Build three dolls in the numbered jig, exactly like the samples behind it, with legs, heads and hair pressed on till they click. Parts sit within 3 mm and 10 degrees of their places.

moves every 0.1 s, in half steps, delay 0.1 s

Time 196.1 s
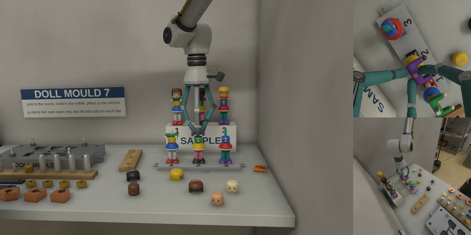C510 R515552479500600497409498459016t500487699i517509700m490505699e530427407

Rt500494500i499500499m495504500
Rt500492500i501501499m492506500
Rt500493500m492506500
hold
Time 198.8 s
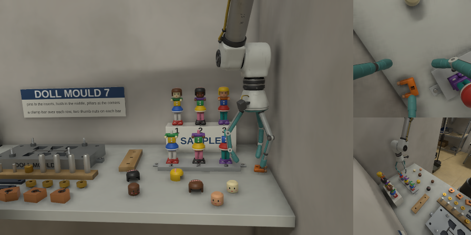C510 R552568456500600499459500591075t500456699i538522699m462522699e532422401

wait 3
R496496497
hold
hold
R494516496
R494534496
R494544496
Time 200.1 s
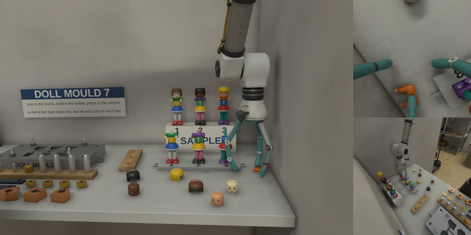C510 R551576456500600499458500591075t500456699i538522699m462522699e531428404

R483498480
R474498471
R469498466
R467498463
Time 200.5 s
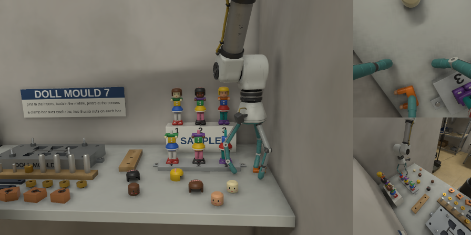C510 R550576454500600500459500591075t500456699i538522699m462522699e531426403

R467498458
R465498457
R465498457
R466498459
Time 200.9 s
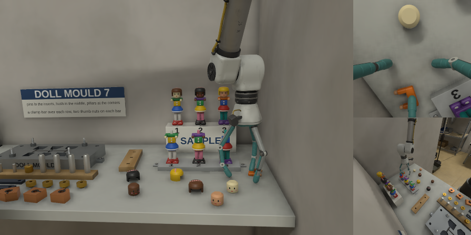C510 R545576448500600500458500591075t500456699i538522699m462522699e532423401

R467498463
R469498466
R474498471
R482498478m501500501
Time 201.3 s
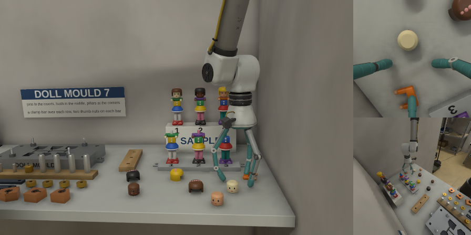C510 R540576442500600500459500591075t500456699i538522699m462522699e532420399

R488494486
R495484494
R496474497m501499500
R496476500
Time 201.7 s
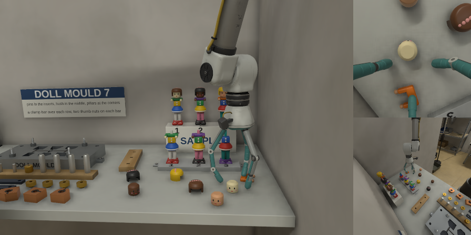C510 R538575439500600500459500591075t500456699i538522699m462522700e532419398

R496484497m500500499
hold
Rm499500500
hold
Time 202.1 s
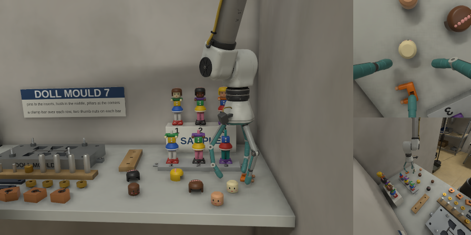C510 R538573439500600500459500591075t500456699i538522699m462522700e532417397

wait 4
R496500497
hold
hold
R496498497
hold
hold
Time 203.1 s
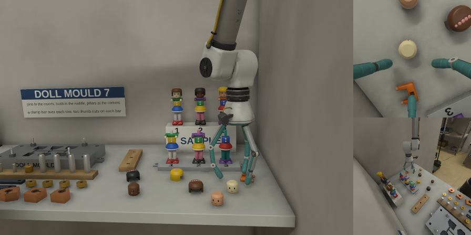C510 R538573439500600500459500591075t500456699i538522699m462522700e532417397

R502488508500472500500t500505500i495497500m505497500
R507478519500442500500t500511500i490494500m510494500
R514476531500416500500t500512500i490494500m511494500e500504500
R517480536499406498500t500512500i490494500m511494500
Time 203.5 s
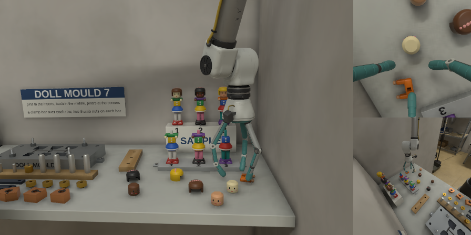C510 R539571442500600500437500578055t500466699i529517700m471517700e532416397

R517488538499404498500t500503500i495497499m505497499
R517492536499410498500t500515496i480488494m520488494
R510496524500438500500t500503500i497498500m503498500
R504496512500466500500t500508499i491495498m510495498
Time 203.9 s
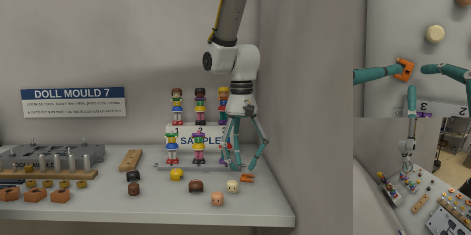C510 R542569448500600500407500537022t500479697i514508696m486508697e532418398

Rt500496502i507504503m493504503
Ri505503502
hold
hold
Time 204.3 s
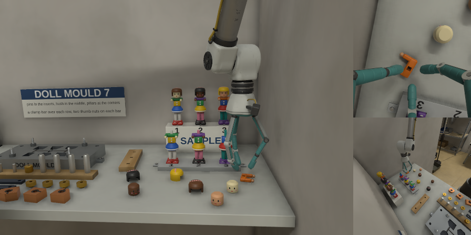C510 R543569448500600500405500532034t500476699i520511699m480511699e532418398

R497510499m499501500
R497524499
R497536499
R499538498
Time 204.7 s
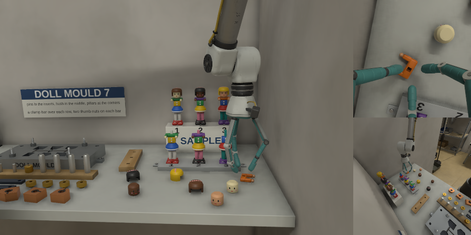C510 R543573449500600500405500532036t500476699i521512700m479512700e532421400

R499532498
R496522497
R496512497
R496504497502500499500
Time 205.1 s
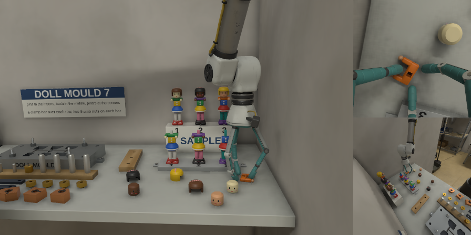C510 R543577449500600500405500532036t500476699i521512700m479512700e531424402

hold
Rt500502500i497499500m502499500
Rt500504500i496498500m504497500
hold
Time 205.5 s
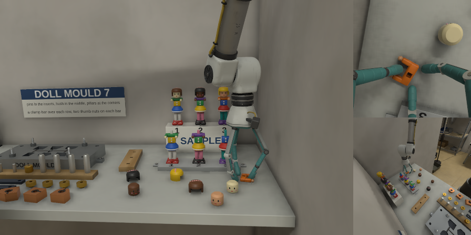C510 R543578448500600500405500532032t500478699i520512699m481511699e531424402

Rt500504500i496498500m504498500
Rt500504500i496498500m504498500
Rt500504500i496498500m504498500
Rt500504500i496498500m504498500
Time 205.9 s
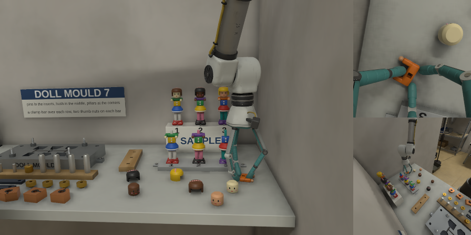C510 R543578448500600500405500532024t500482699i516510699m484509699e531424402

Rt500499500i496498500m500499500
Ri496497500
Ri496497500
Ri496497500
Ri496497500
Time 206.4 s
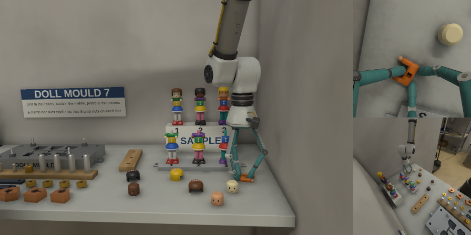C510 R543577448500600500405500532022t500481699i513508699m484509699e531424402

Rt500503499i498498499m504498499
hold
Rt500504499
Rm501499500
Ri498498500
Rt500502500m501498500
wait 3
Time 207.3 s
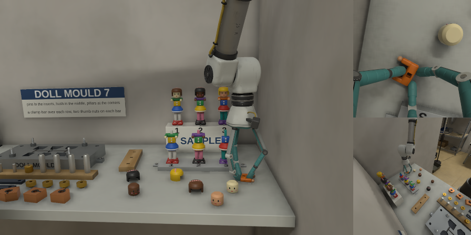C510 R543578448500600500405500532019t500481699i511507699m487508699e531424402

R496480505500514500500
R494458514500528500500
R490426532500552500500
R484406544500570500500
R480396557500586500500
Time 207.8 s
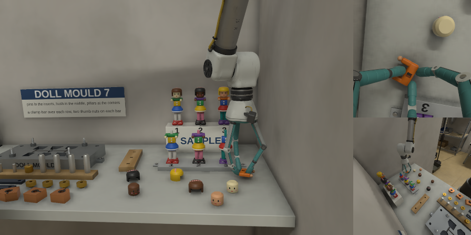C510 R542570452500600500413500549019t500481700i511507699m487508699e532419399

R478396563500592500500
R477400568500596500500t500503499i499497499m500498499
R478404572500596500500
R479414576500596500500
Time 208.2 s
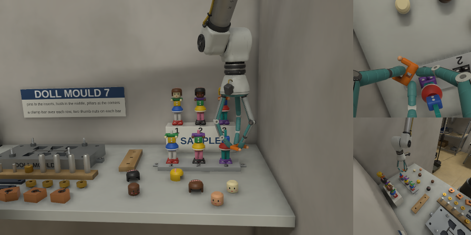C510 R540556461501600500444500583019t500481700i511507699m486508699e532415397

R479430576500594500500
R480468562500580500500
R486500543500562500500
R492516520500536500500
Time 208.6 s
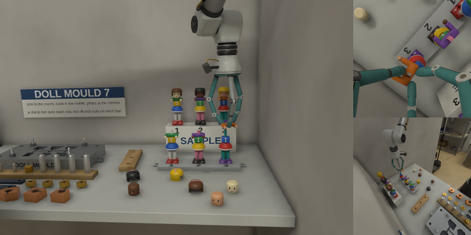C510 R536544474501600500495500600019t500481699i511507699m486507699e532416399

hold
hold
R498498496
hold
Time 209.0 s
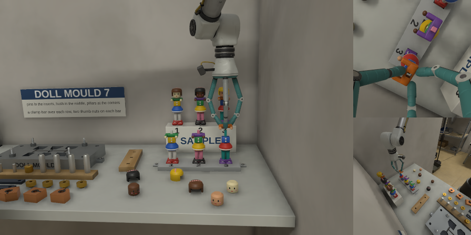C510 R536546477500600499511501599019t500481699i511507699m486507699e531419401

hold
R499504498499500503500
R500508500497500504500
R500512500
R497514499
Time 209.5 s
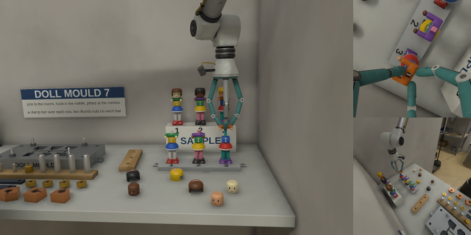C510 R536547477499600499511501599019t500481699i511507699m486507699e531420402

R498520496
R498524496
R498524496
R499520498t500502499i500498499m500499500
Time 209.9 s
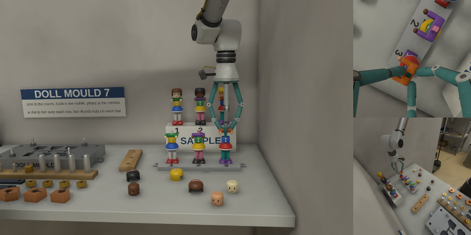C510 R536551477499600498510502599019t500481699i511507699m486507699e531423404

Rt500501500i500499500
Rt500499500i501500500m499500500
R496498497t500499500i501501500m499501500
Rt500498500i502501500m498501500
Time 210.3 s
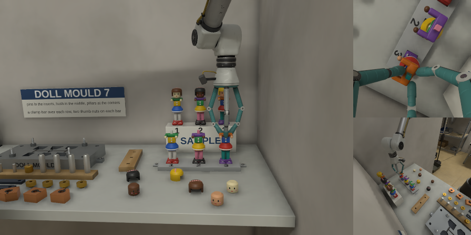C510 R536553477499600498510502599021t500480699i512507699m486508699e531424404

Rt500497500i503501500m497502500
Rt500495500i506503500m495503500
Rt500497500i507504500m495503500
Rt500499500
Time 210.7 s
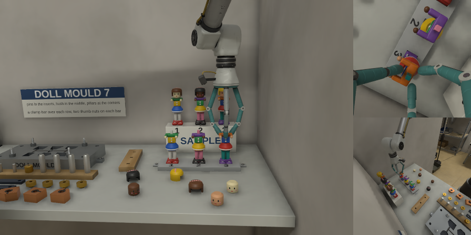C510 R536553477499600498510502599033t500475699i518510699m481511699e531424404

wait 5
R499496498
hold
hold
hold
R497474495500498500500t500498500i502501500m498502500
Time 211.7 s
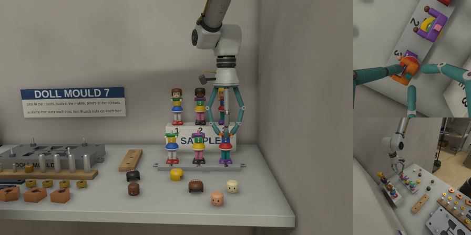C510 R536553477499600498510502599036t500475699i521512699m479512699e531424404

R498452488500494500500
R496444453500480500500e507456461
R493458412502464499500e506440443
R490494375502450499500
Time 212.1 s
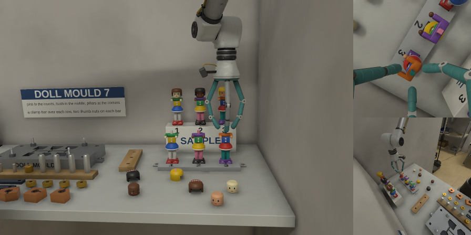C510 R536547474499600498504502600040t500473699i522513699m477513699e531420401

R488530358502442499500
R488560353500440500500
R488576358500442500500
R489582366500446500500
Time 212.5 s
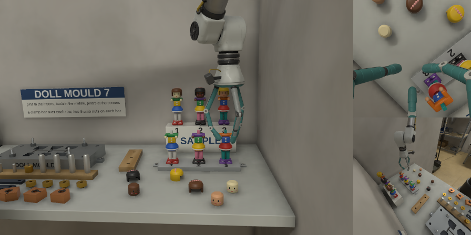C510 R534554448500600499468501595040t500473699i522513699m477513699e532408391

R490580379503450501500
R489568404501460502500
R490554433501470502500
R491532462500482500500
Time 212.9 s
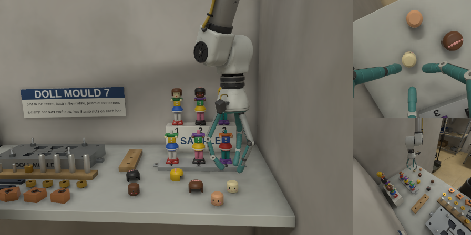C510 R533566431500600500445500584040t500473699i522513699m477513699e532409392

hold
hold
hold
hold
hold
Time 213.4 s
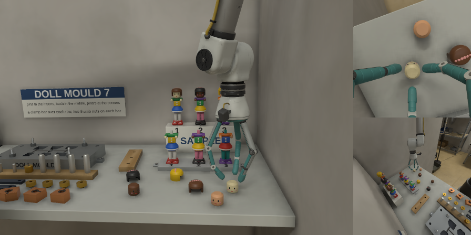C510 R533568429500600500442500581040t500473699i522513699m477513699e532410392

hold
R497500499
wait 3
R496508497
R496520497500498500500
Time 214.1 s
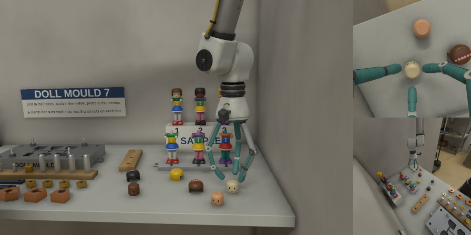C510 R533569429500600500442500581040t500473699i522513699m477513699e532411393

R496528497
R496532497
R496526497
R496518497
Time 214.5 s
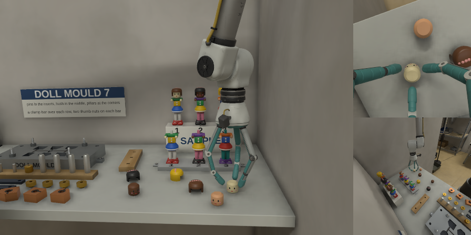C510 R533573429500600500441500581040t500473699i522513699m477513699e532415395

R496510497
hold
hold
Rt500503500i498499500m501499500
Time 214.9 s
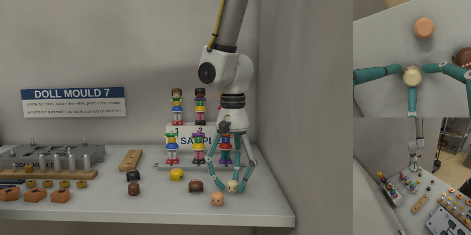C510 R533576429500600500441500581040t500473699i522513699m477513699e532416395

Rt500505500i496498500m503498500
Rt500505500
Rt500505500i496498500m503498500
Rt500505500i496498500m503498500
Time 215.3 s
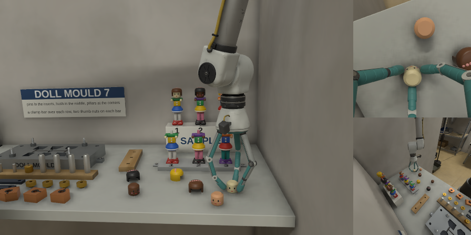C510 R533576429500600500441500581032t500479699i519511699m480512699e532416395

Rt500505500i496498500m503498500
Rt500500499i501500500m503498501
Rt500503499i496497499m504498499
Rt500507498i491494497m508495497
R496498497t500506499i493496498m504497498
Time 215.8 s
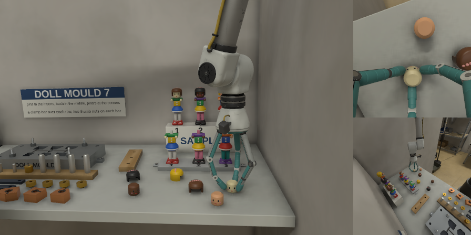C510 R533575429500600500441500581027t500481699i517510700m482510700e532416395

hold
Rt500504499m505497499
Rm505497498
hold
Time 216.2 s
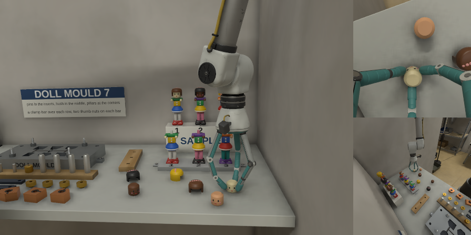C510 R533575429500600500441500581026t500482699i517510699m482510699e532416395

hold
R489478505502498499500
R480458517502496499500
R461434543502490499500e498470488
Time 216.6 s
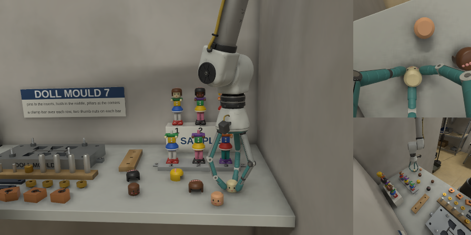C510 R532574430500600500441500581026t500482699i517510700m482510699e532414394

R442420566500488500500e498474488
R426414588500484500500e498484492
R416414599498484501500
R413418606498484501500
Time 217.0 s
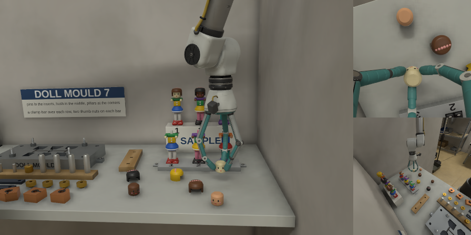C510 R523561441500600501435500576026t500482699i517510700m482510699e532410392

R408420610500488500500
R407426613500492500500
R407432613
R409444612
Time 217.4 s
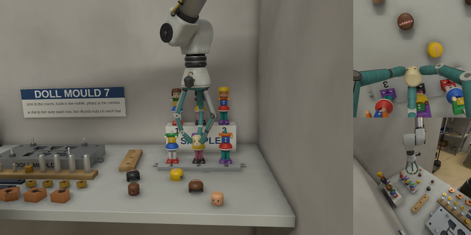C510 R510550458500600500430500572026t500482699i517510699m482510699e532412395

R413456606m505498499
R430480583
R452502559
R473510530
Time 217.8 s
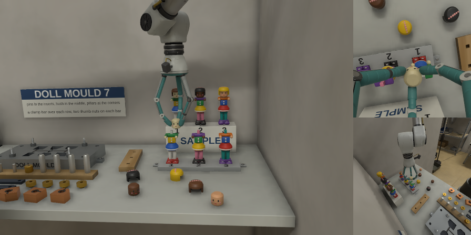C510 R496542476500600500430500571026t500482699i517510700m482511699e531423404

hold
R496500500
hold
Ri493495497m506497498
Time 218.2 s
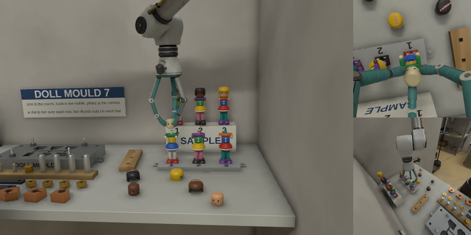C510 R493544480500600500430500571026t500482699i517510700m482511699e530427407

hold
hold
Rt500505499
R500496496m506497498
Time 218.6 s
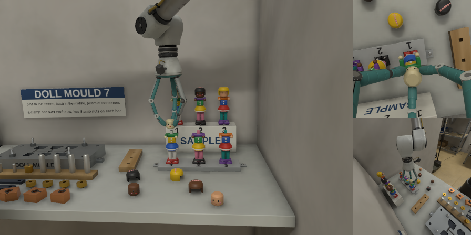C510 R493544480500600500430500571026t500482699i517510699m482511699e530427407

hold
Ri492495497m507496498
hold
Rt500506498
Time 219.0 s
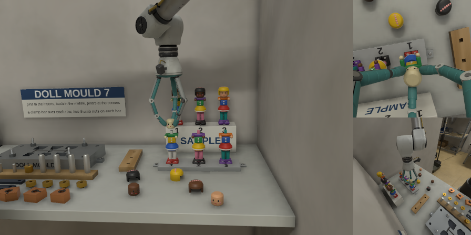C510 R493544479500600500430500571026t500482700i517510699m482510699e530427407

hold
hold
R499502498498502496500
R499508498495504496500
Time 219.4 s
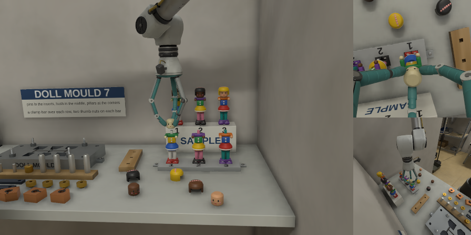C510 R493544479500600500430500571026t500482699i517510699m482510699e530427407

R499514498
R499514498
R501514497
R498514496
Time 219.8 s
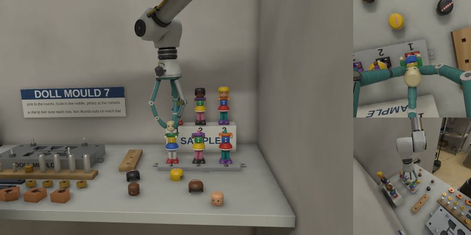C510 R494546479502600498431503572026t500482699i517510699m482510699e530429409

hold
hold
hold
hold
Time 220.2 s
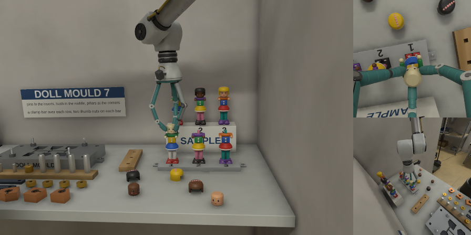C510 R494548479502600498431503573026t500482699i517510699m482510699e529430409

R499500498t500514495i481489493m518490493
R499502498t500527489i466481484m533481484
R499508498t500535484i455474475m544475476
R498512496t500531487i458476478m540476479
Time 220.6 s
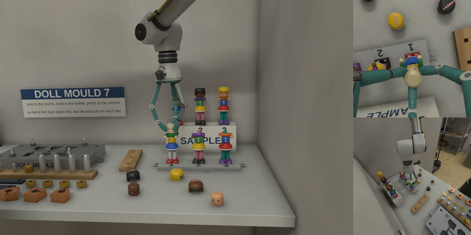C510 R494549479502600498431503573023t500485698i516510699m484510698e529430409

R498516496t500531486i457475476m542475477
R498520496t500534485i453472473m546473474
R498522496
R500524496t500535484i455473474m545474475
